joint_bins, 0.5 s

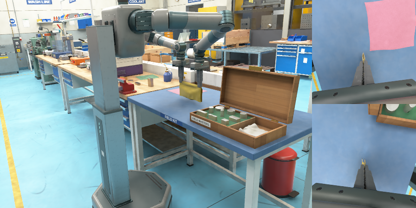R joints 89 31 -120 111 77 -62 -9, 522 -151 137, 0 0 -100, -100 -4 0, 2. L joints 74 25 -98 107 -109 80 -3, 520 64 137, 0 0 -100, 100 3 0, 3. Torso joints 919. Base. Camera -629 -1523 566, 48 83 -30, 86 -51 -5

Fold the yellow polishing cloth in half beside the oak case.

127 127 128 128 127 128 129 0 127 129 128 129 127 128 128 9 128 128 128 128
